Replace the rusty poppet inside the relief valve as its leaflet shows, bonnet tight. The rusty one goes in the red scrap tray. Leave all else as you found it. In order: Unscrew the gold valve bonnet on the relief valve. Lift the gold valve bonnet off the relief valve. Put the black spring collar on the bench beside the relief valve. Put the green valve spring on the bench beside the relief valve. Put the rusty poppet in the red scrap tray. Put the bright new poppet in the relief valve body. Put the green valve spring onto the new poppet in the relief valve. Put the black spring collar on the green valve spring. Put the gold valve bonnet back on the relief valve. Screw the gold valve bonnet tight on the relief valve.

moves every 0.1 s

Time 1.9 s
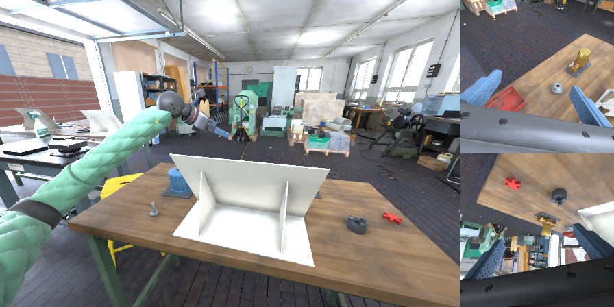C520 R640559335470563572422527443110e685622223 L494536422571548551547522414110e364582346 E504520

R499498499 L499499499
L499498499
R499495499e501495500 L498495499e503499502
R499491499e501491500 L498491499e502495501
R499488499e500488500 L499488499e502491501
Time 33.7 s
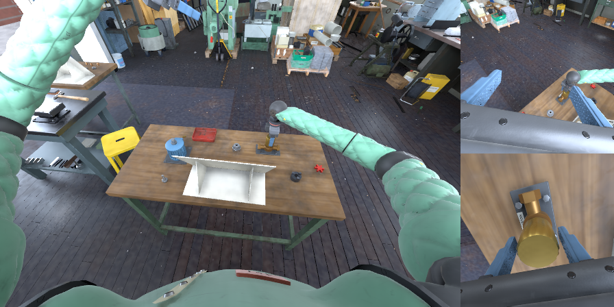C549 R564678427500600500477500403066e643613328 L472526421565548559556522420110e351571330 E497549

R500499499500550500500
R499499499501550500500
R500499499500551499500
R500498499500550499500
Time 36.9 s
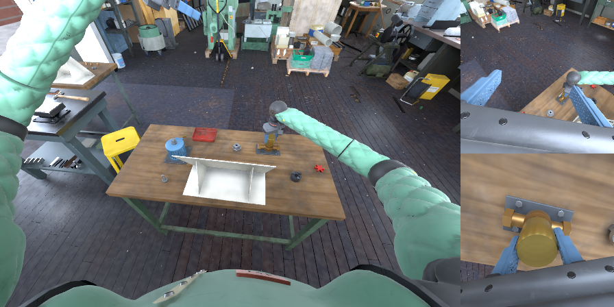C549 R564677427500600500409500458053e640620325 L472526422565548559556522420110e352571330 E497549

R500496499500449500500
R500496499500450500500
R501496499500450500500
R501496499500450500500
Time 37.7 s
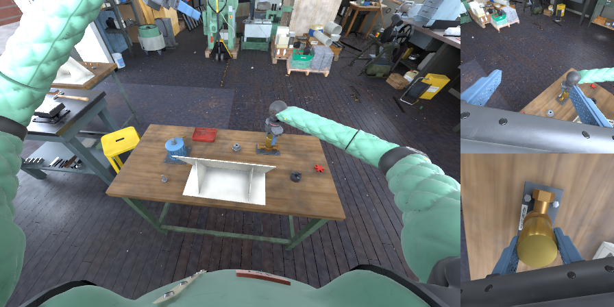C549 R564677427500600500540500408053e644609329 L472526421565548559556522420110e351571330 E497549

R501495499500450500500
R501494499500449500500
R501494499500448500500e494494509
R501494499500450500500
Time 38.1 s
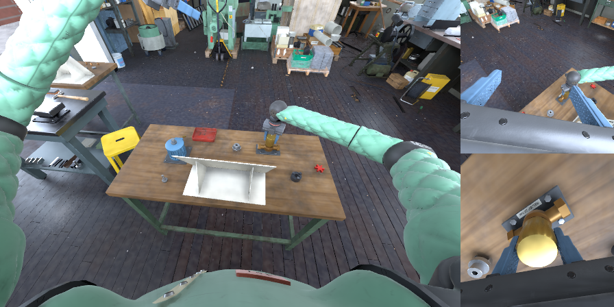C549 R564677427500600500593500463053e646604330 L472525421565548559556522420110e351571330 E497549

R501494499500449500500
R500494499500450500500
R500494499500450500500
R500496499500452499500
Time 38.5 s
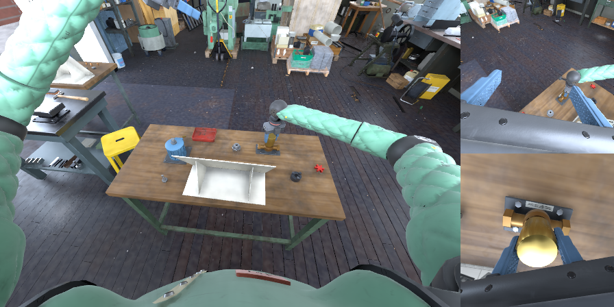C549 R564676427500600500593500538053e646599332 L472525421565548559556522420110e351571330 E497549

R500496499500471500500
R500497499
hold
R500497499500500499500
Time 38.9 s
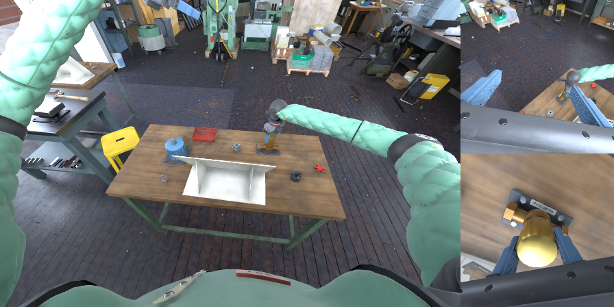C549 R564676427500600500585500553053e647598332 L472525421565548559556522420110e351571330 E497549

R500497499
hold
Le499492500
Le493481496
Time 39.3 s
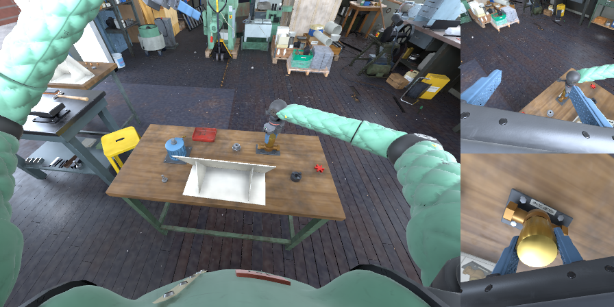C549 R564676427500600499585500553053e646598332 L472526421565548559556522420110e350569329 E497549

Le489474493
Le490476493
L500498498e492478494
Le494478495
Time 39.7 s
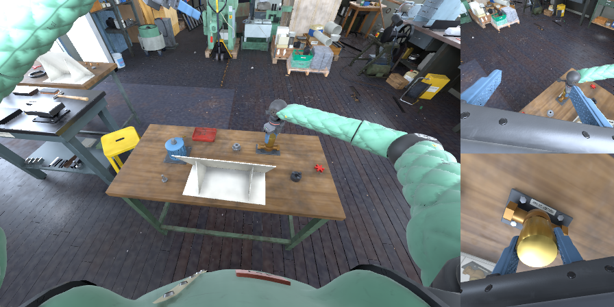C549 R564676427500600500585500553053e646598333 L473525421565547559556522420110e345557325 E497549

Re492502505 Le495476495
Le496476495
Le498476496
Le498478496
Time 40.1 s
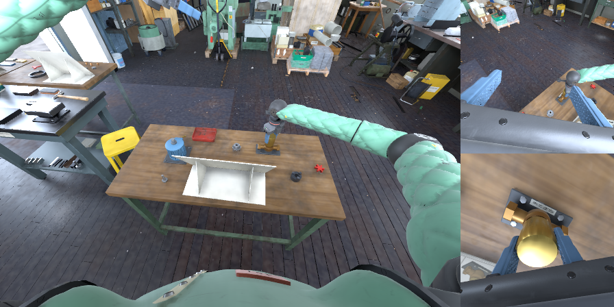C549 R564676427500600500585500553053e646598333 L473525421565548559556522420110e341545320 E497549

Le499477496
Le500478497
Le501478497
Le501479497
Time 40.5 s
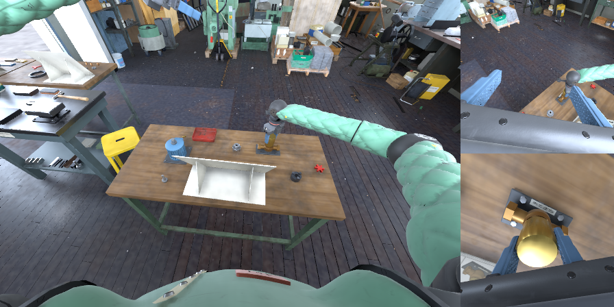C549 R564676427500600500585500553053e646598333 L473526421565547559556522420110e339534316 E497549

Le502478497
Le503479498
Le504478498
Le504482499
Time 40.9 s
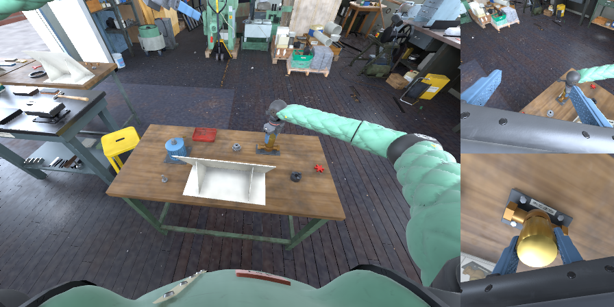C549 R564676427500600500585500553053e646598333 L473526421565547559556522420110e338523312 E497549

L500498498
hold
hold
R500490499 L506507499499499500460
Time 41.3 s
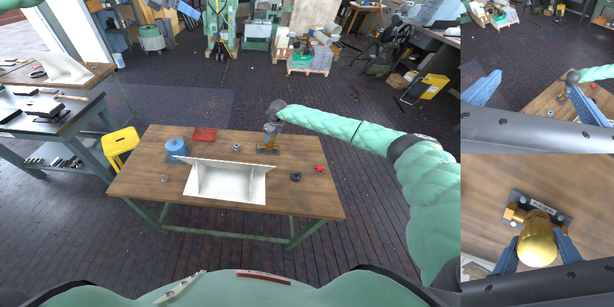C549 R564676427500600499585500553053e646598333 L473526422565548559556522420110e338521312 E497549

R500482499 L513516499498498501460e511500514
R500476499 L521528500497498502460e517499520
R501474499 L527536501495497503460
R501473499 L531542501494496503476
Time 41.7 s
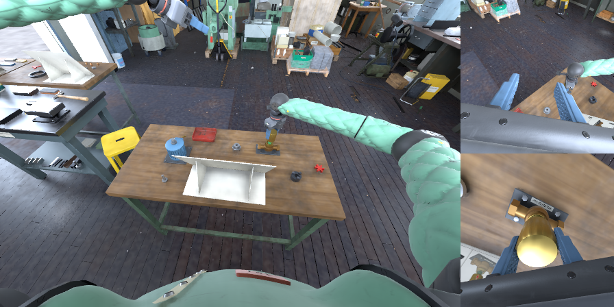C549 R564666427501600500585500553053e648595333 L482540423561553558559519421052e343520317 E497549

R502474499501501500500 L533543501494495503500
R507476501503504500500 L532544501494495503500e531505533
R516476505504508500500 L532544501494496503500e531506532
R528481508506511501500 L531543500495496503500e532510532
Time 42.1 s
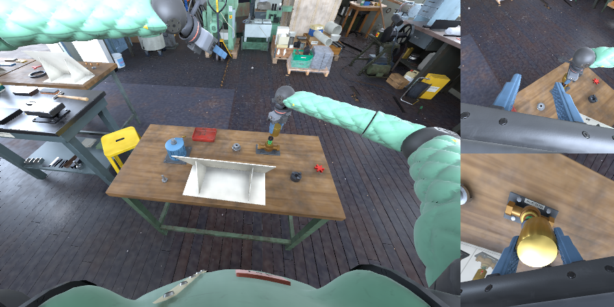C549 R569657429501600504589497545053e651590331 L497560424555561557563514424052e354521329 E497549

R538485510508513501500 L530544500494495503500e534513532
R546488512508513500500 L531544501494495503500e536514532
R548490513507511500500 L531543501494495503500e537515531
R548491513506510500500 L530544501494496503500e539516530
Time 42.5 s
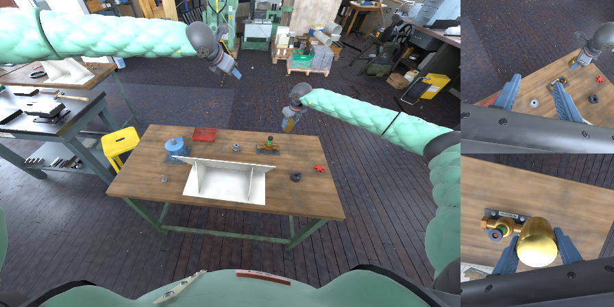C549 R589654435502599515596494528053e660587323 L510580425548569555568511428052e367525341 E497549

R549492513506510500500 L530545501493496503500e540518529
R547493513506509500500 L529543501494495503500e542520528
R548493512506509499500 L529543500494495503500e541522526
R549495512507510499500 L530544500494496503500e544523525
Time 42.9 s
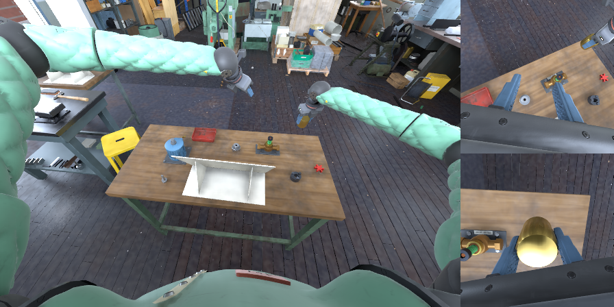C549 R611652441505597523599492513053e666585316 L524601426541576550572507431052e383532351 E497549

R547497512507511500500 L530542501495496502500e545524523
R543499511508513500500 L530542500495495503500e545526521
R537502510508514500500 L529543500494495503500e546526519
R526506506507511500500 L530543500494496503500e547527517
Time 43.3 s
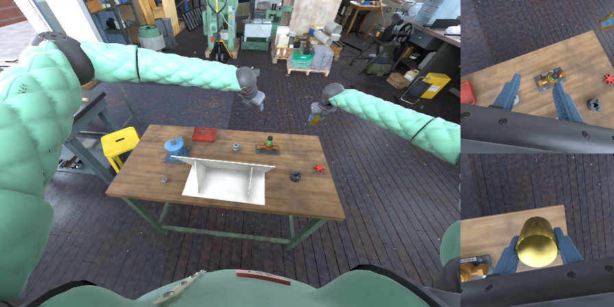C549 R629654446510594533599492493053e670584310 L537620427534582546577504436052e400541359 E497549

R514507503505507500500 L529542501494496503500e548529515
R505503501 L530543500494495503500e550530513
R500499499501501499500 L529542501494495503500e551530511
L529543500494496503500e551534508
